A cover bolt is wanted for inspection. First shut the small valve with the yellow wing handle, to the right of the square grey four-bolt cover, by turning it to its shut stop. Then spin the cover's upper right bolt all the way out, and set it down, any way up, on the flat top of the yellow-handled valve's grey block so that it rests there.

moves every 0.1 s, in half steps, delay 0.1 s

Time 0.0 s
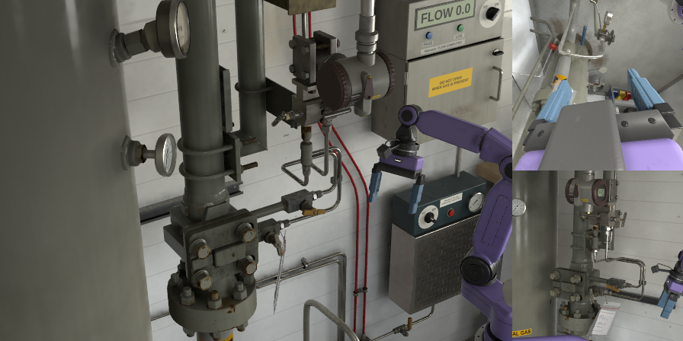C527 R576758697481595475585503447094e642721676

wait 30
R495500495509484504500
R490498490521466508500
R484498487529452509500
R480496484534444512500
R479496484536438513500
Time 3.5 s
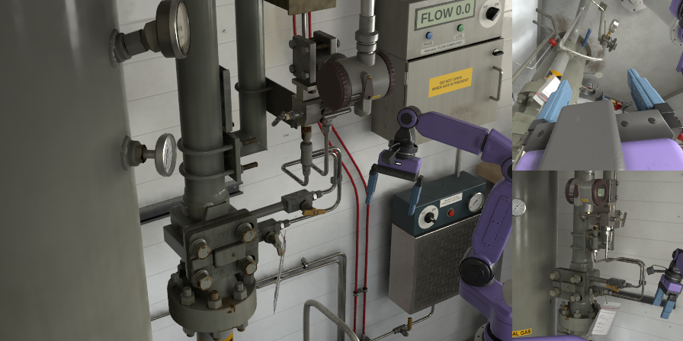C527 R574758695481597484594513469094e643721676

R479496484536438513500
R477496482536438513500
R477496482537438511500
R477494482537438509500
R477494482537438509500
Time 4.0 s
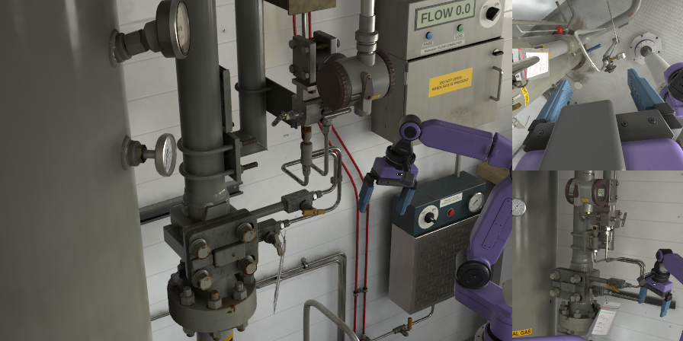C527 R568757690473596505591524534094e647723677

R477494480537440507500e506504523
R475492479538440505500
R475492479538440501500
R475492479541440499500
R476492477543440498500
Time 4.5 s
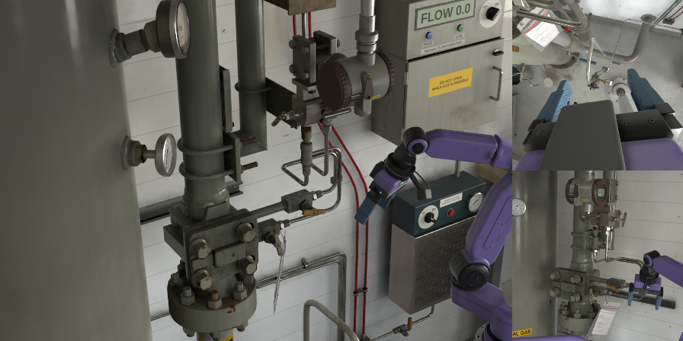C527 R561755685460590520553505585094e647724683

R478492478543442496484
R478492478544444492500
R476492477547446488500
R475492479549448487500
R475492479550450485500
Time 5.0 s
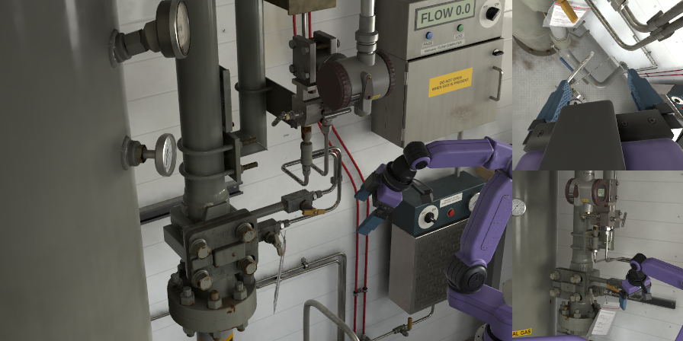C527 R554752678451580534495458591078e640723686

R473492479550454481500
R475492479553458477500
R475492479555460475500
R475492481556462474500
R477492482558468470500
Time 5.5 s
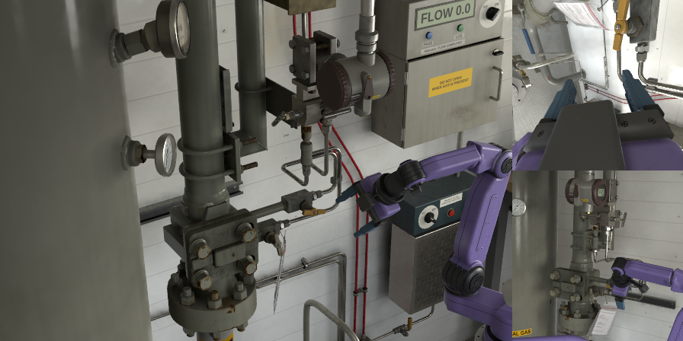C527 R547750672449569551450428548078e628721682

R477490482558470470500
R477490480559474468500
R477490480561478468500
R477488480563480469500
R479486480561482466500
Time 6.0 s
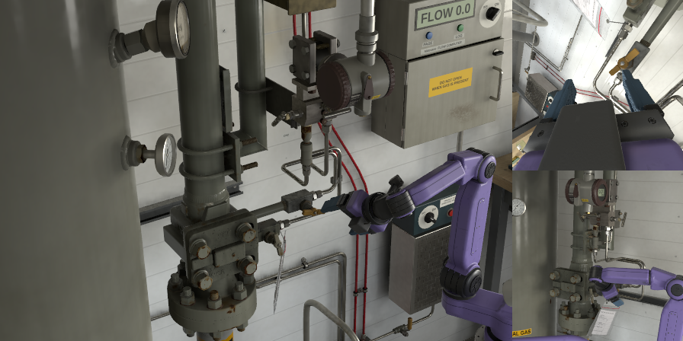C527 R540747667452548573423437491078e615719671

R479488480556484470500
R481490482551486475500
R486492485540490479500
R490492488529494485500
R495496495514496492500
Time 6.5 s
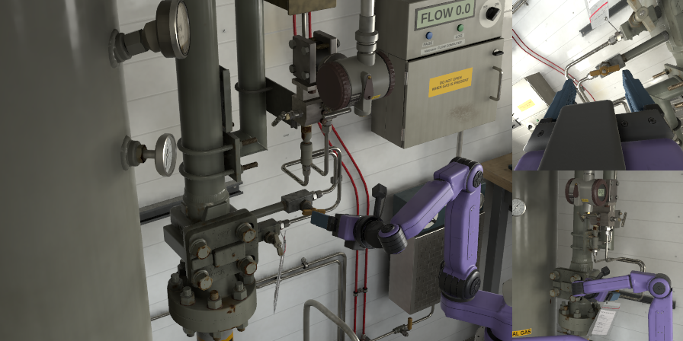C527 R535744662451523584414471458078e608720662

R498500500
hold
R500500500500500502500
hold
hold
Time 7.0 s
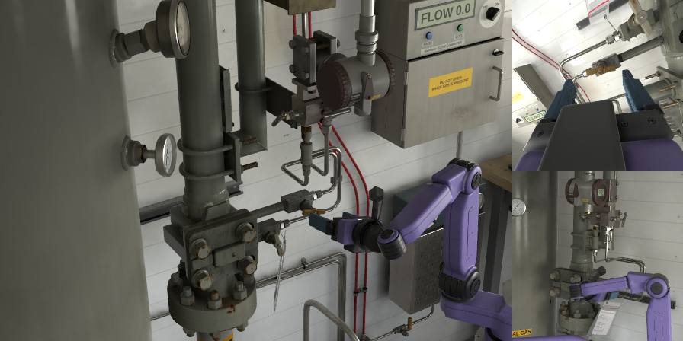C527 R535744661450521584414474455078e608720662

hold
hold
hold
hold
hold
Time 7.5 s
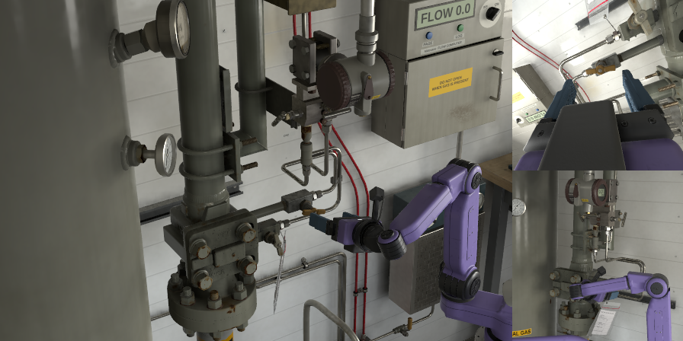C527 R535744661450521584414474455078e608720662

hold
hold
hold
hold
hold
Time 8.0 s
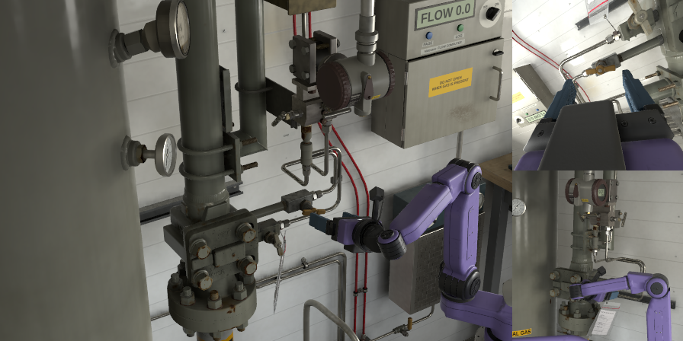C527 R535744661450521584414474456078e608720662

R482502519513500506500
R467504539524500513496
R465506547524500513500
R469506545519500509500
R475502538511500506500
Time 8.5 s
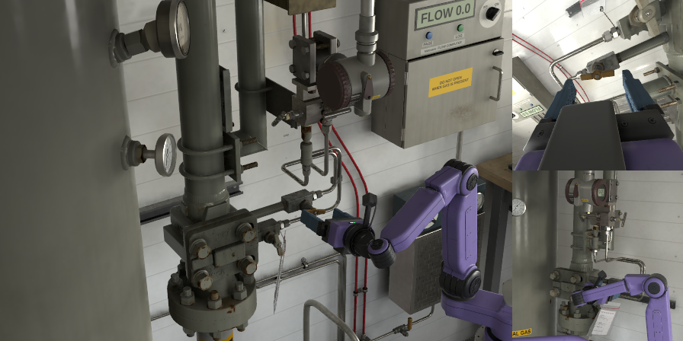C527 R529744668449506586416475452075e606720662

R483500527
R491500515
hold
hold
R502500498500500500460
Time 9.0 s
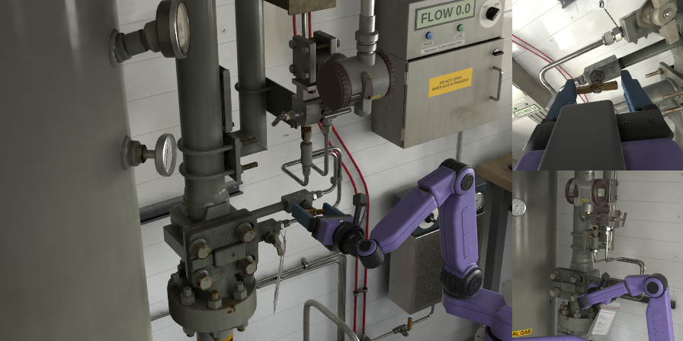C527 R525745675449500586417475451074e605720663

R500500498500500500460
R500500500500500500460
hold
hold
R498498498500498500490
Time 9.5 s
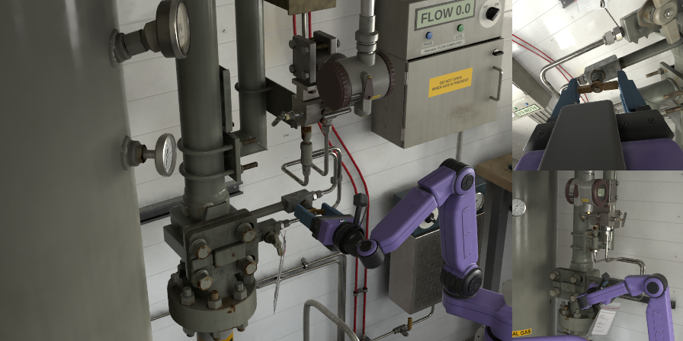C527 R526745675450500586416475451061e605720663

R498498498500498500490
R498498498500498500490
hold
hold
R498498498486498524500
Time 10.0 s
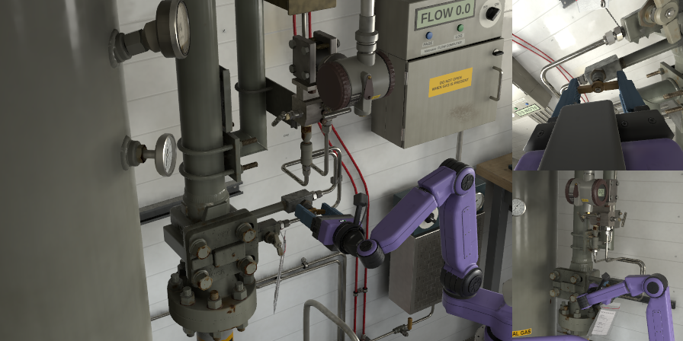C527 R526745675450500586416475451061e605720663

R498498498471498550500
R498498498456498573500
R498498498447498590500
R496498497444498596500
R496498497444498598500
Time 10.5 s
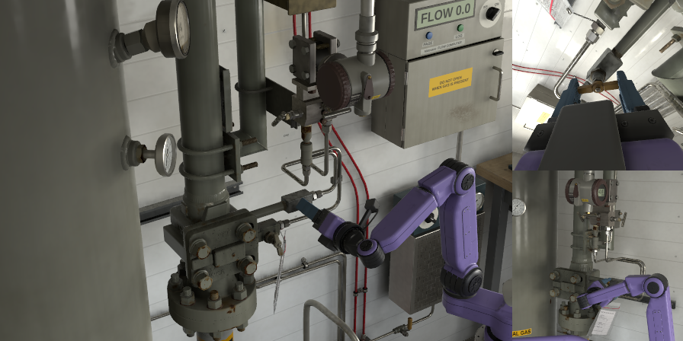C527 R526745675450501586447421470061e605720664

R496498497444500598500
R496498497444500598500e495506505
R496498497444500598500
R496498497443498599500
R496498497443500599500
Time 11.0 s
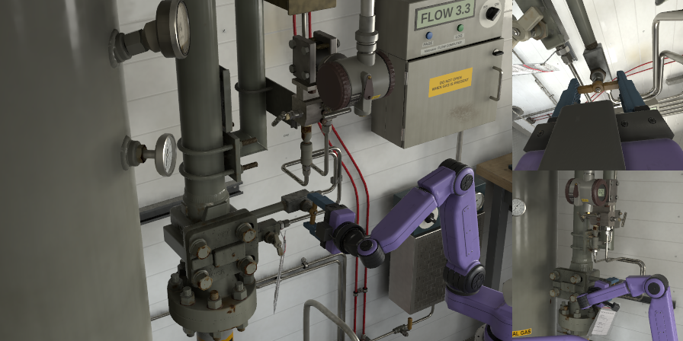C527 R526745675450501586531407519061e605721665

R496498497444500598500
R496498497444500598500
R498498498446500596500
R498496498452500583500
R498496498459502570500
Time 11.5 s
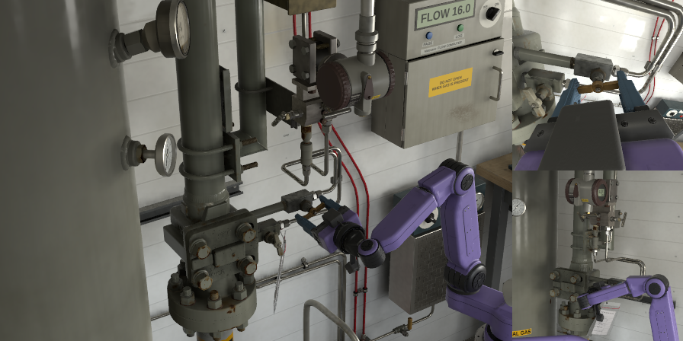C527 R526745675449501586582472549061e605721665

R498496498467502557500
R498496498474502544500
R498498498479502535500
R498498498485502526500
R498498498491502517500
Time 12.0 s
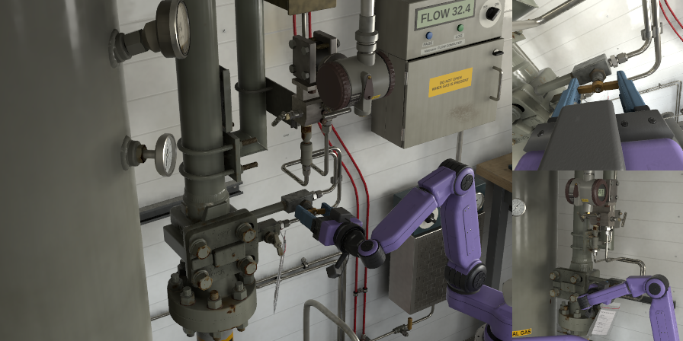C527 R526745675449500586583526550061e605722665

R498498498
hold
hold
R498498498497500504517
R498498498500500500500
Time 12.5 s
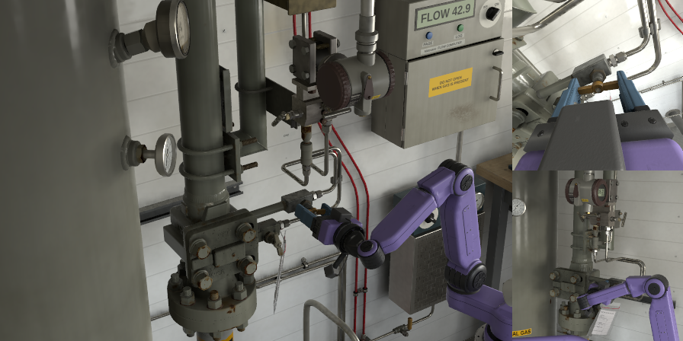C527 R526745675449500586583527549061e604722665

hold
R501498494500500500500
R512500480
R519500463
R509500449
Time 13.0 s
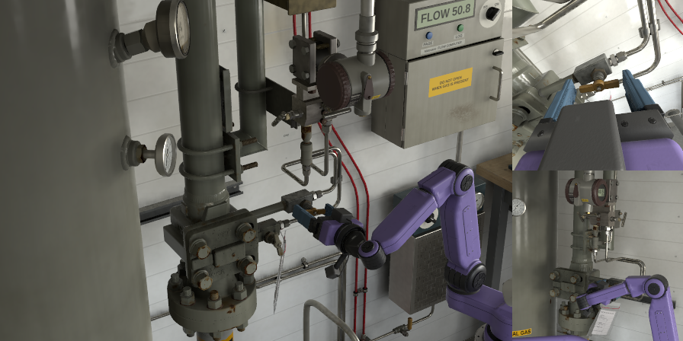C527 R527745671449500586583527549078e604722663

R493498440500500498466
R465498435506500491500
R437496434509500485500
R420496437506500489500
R413496440
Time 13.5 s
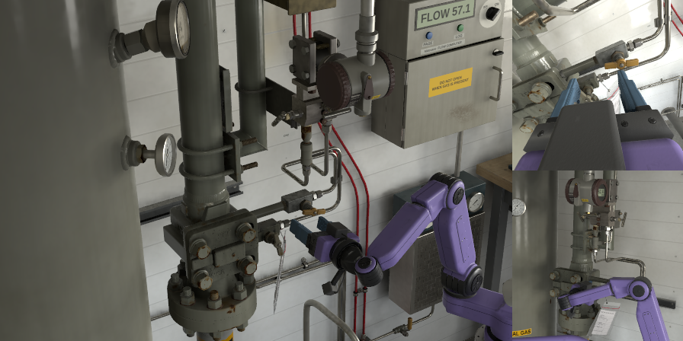C527 R518744654449500586585519550044e592726648

R408494445
R411494451
R425498464
R443500476
R468498488
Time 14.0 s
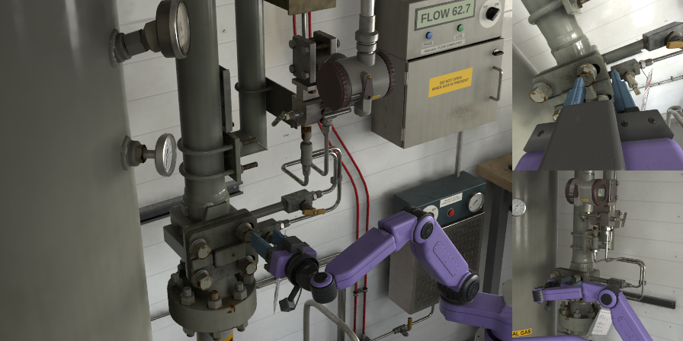C527 R496743642450500586585518549044e575737634

hold
hold
hold
R498504502482490507500
R495506503463480512500
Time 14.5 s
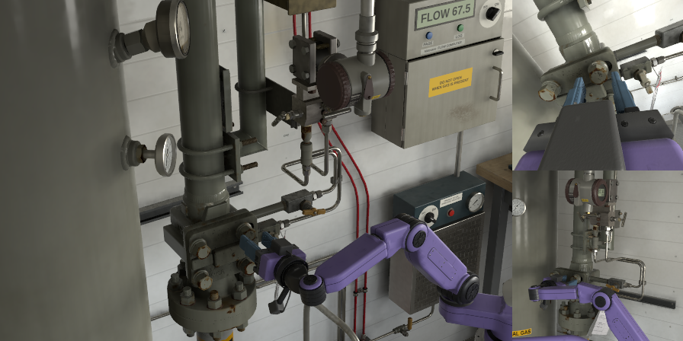C527 R493743641448501586584520551044e576736635

R495504503457476513500
R496504499457474513500
R496504499457476513500
R494504501457476511500
R494504499457476511500
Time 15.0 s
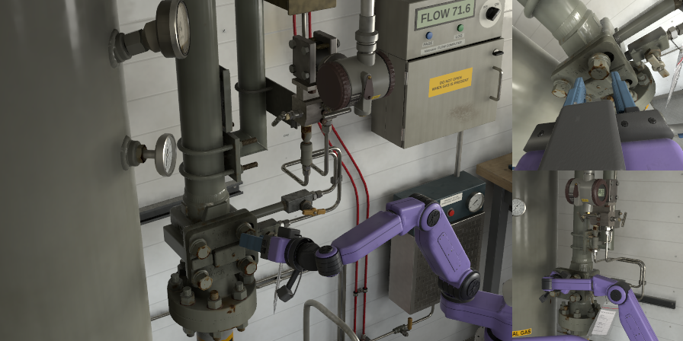C527 R492744641429525566567551554044e586729647

R496502499457476513500
R498500498457476513500
R498500498457476513500
R496500497457476511500
R496498497457476511500
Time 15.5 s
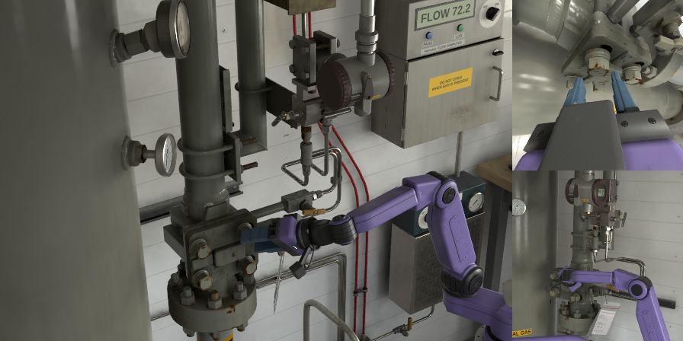C527 R491745640413536534548578540044e597723660

R498498498457476513500
R498498500461476511500
R490498508476486508500
R485500518
R484500521500498500500
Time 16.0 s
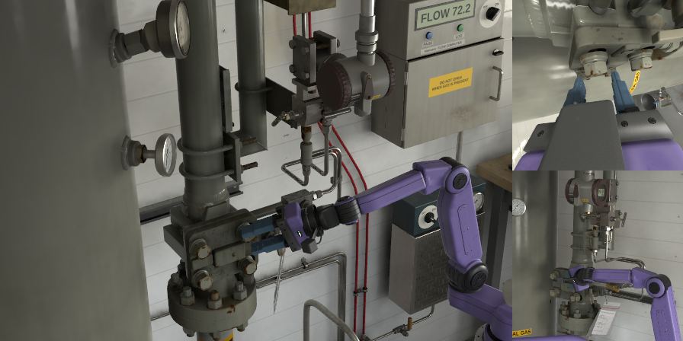C527 R489744642406534506535592520044e602722668

R489500518
R492500511
hold
hold
R498502500
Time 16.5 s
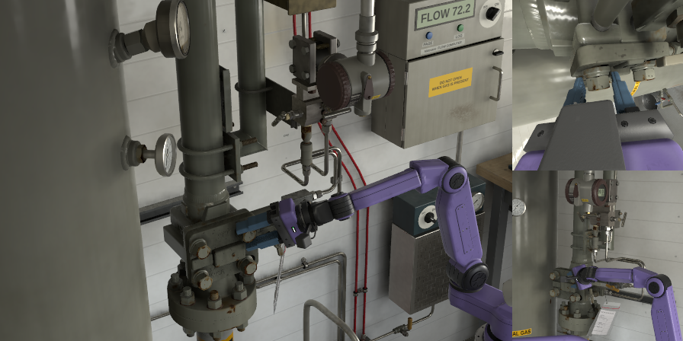C527 R487744645406535506535591521044e602722669

R496502497500500500485
hold
hold
hold
hold
R496500501
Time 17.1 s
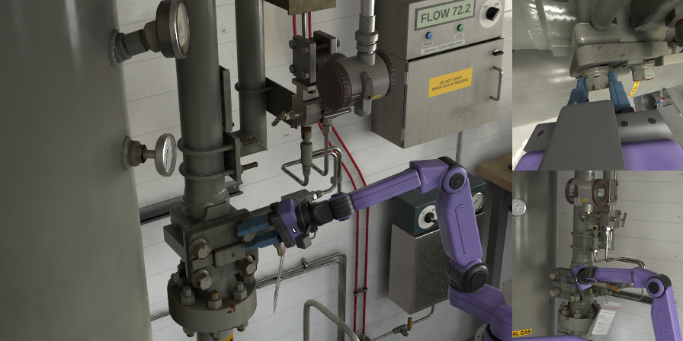C527 R487745644407535506536591521033e602722669

R494500501
R488504498
R483506495
R479508492
R477510492
R477512492500498502500
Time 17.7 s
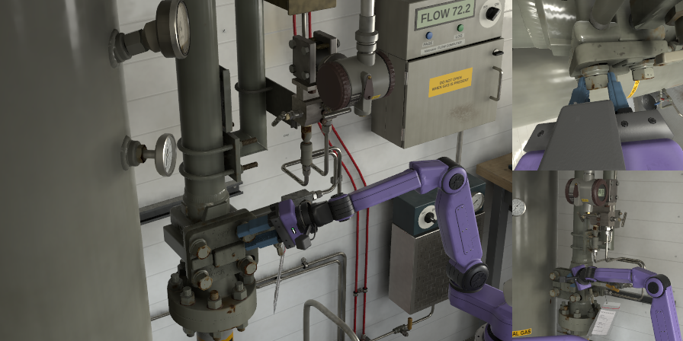C527 R487745644407535507536591521032e601722668

R479514492500498502490
R479514492500498502490
R479514492500496502490
hold
hold
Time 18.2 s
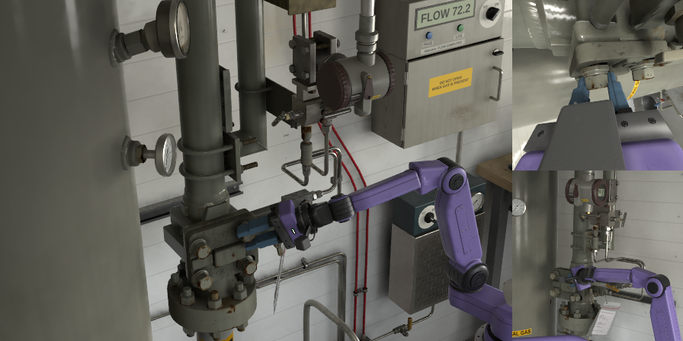C527 R487745644407535508536591521032e601722668

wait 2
R477514492
hold
R477516492500496500500
R477516492500496498500
R477518492
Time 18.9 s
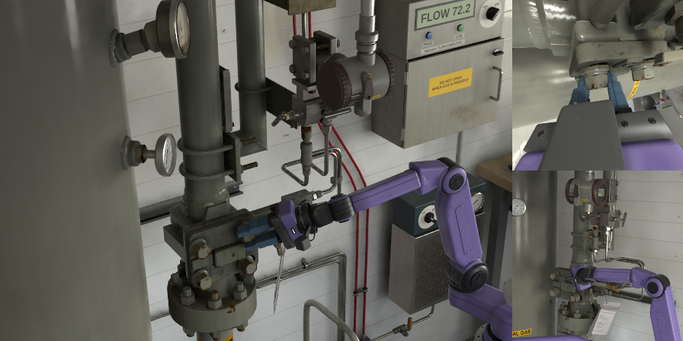C527 R487745644407535508536591521032e601722668

R475518489503496496500
R475520489503496494500
R475520489503496492500
hold
R475522489503496492500
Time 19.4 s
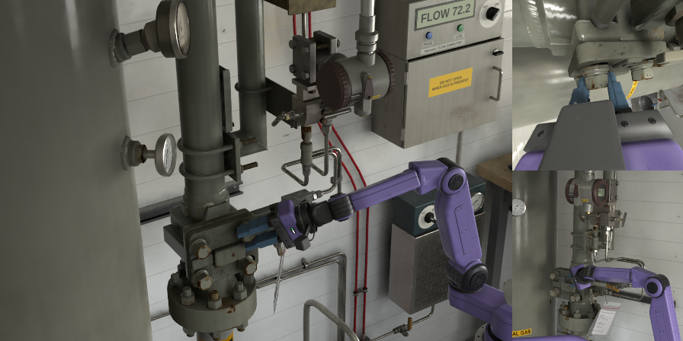C527 R487745644407537508538590522032e601722668

R475522489503496492500
R475522489503496492500
R475522489503496492500
R475522489503496492500
R475524489503496492500
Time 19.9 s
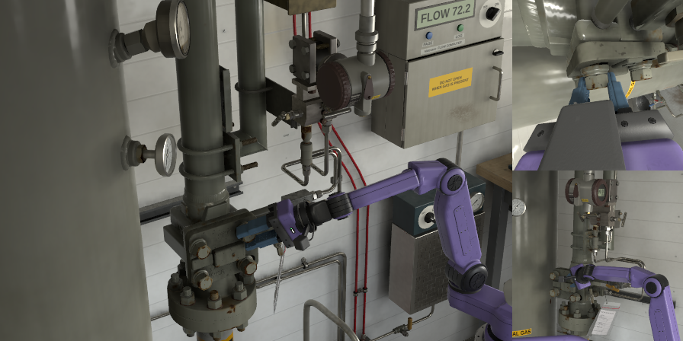C527 R487745644408539509540588524032e600722667

hold
R475524489503496492500
hold
R477524490501496492500
R477524490501496492500
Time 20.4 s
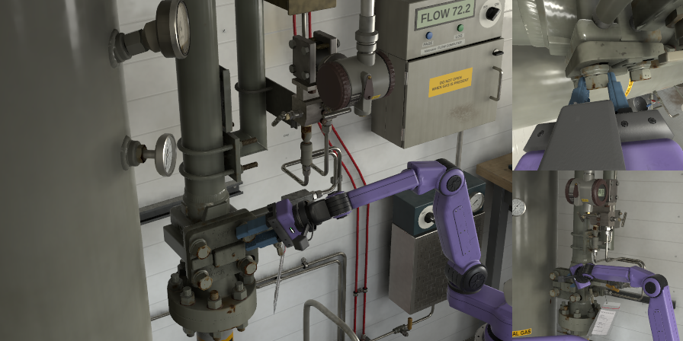C527 R487745644409541510542587525033e599723667

R477524490503496492500
hold
R477524490503496492500
hold
hold
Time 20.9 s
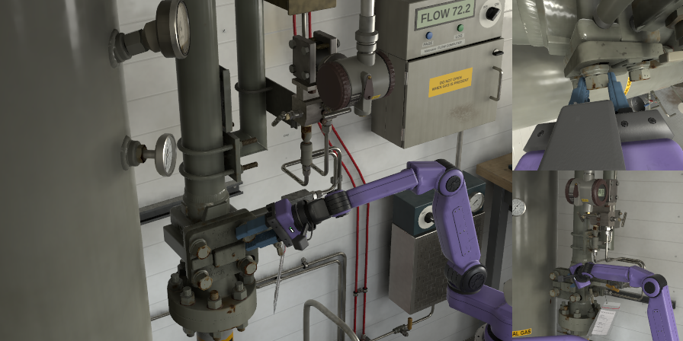C527 R487745644410543510544586526033e599723667

hold
R477524490503496492500
hold
hold
R479524492501496492500
hold
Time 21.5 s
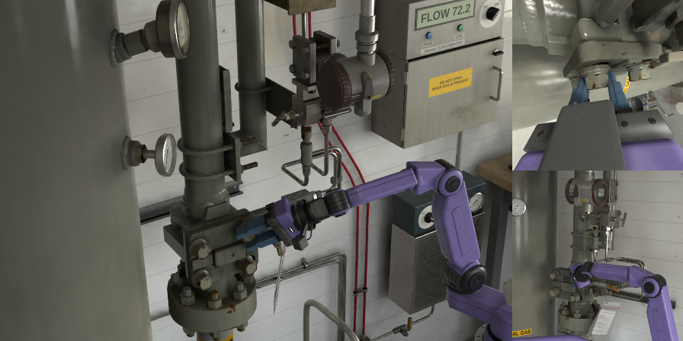C527 R487745644411544510545585527033e599723666

R479526492503496492500
hold
R479526492503498492500
hold
hold
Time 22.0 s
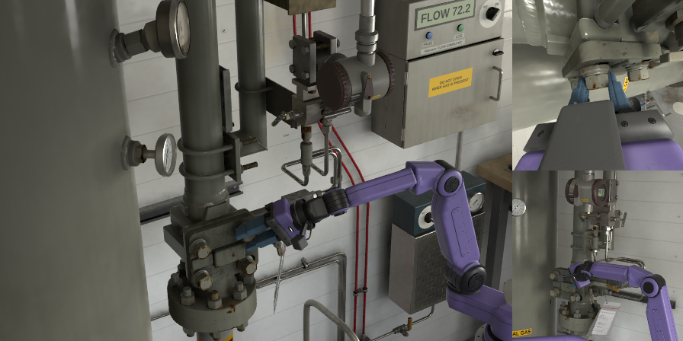C527 R487746644412545511547584527033e598723666

R479526492503496492500
hold
R479526492503496492500
hold
R481526492503496492500
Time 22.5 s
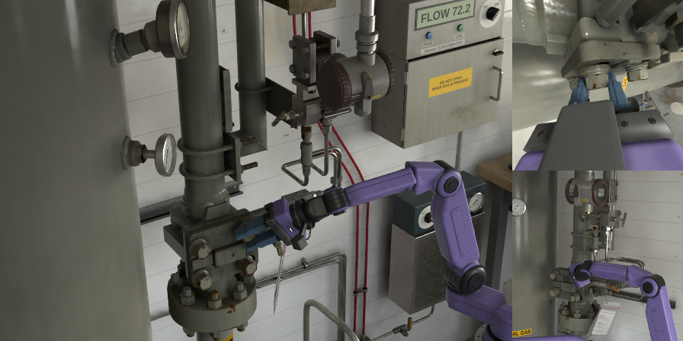C527 R487746644412547511548583528034e598723666

R498502500500500500500
hold
hold
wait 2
R496500499
R494500501498498500510
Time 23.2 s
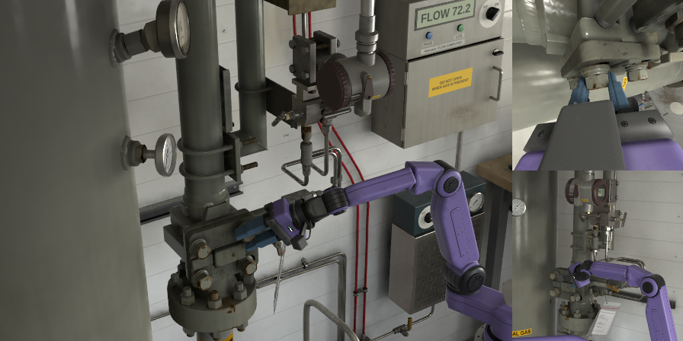C527 R487746644412547511548583528034e598723666

hold
hold
hold
R498502500
R500500502
R502500502
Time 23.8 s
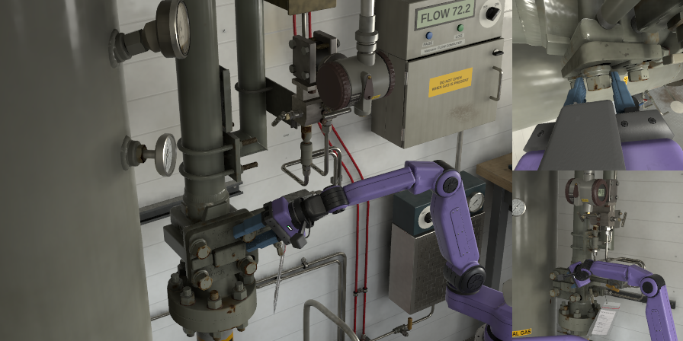C527 R486745644412547510548583528044e598723666

hold
hold
hold
R498498500491500517500
R496496499482500529500
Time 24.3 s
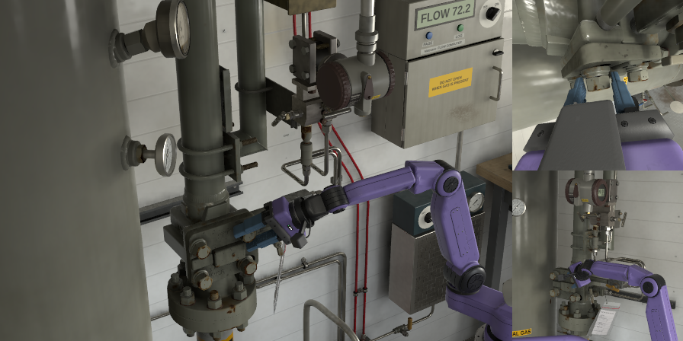C527 R486745644411545510546584527044e598723666

R496500499486498520500
R494502497495498507500
hold
hold
hold
R493502495500500502486
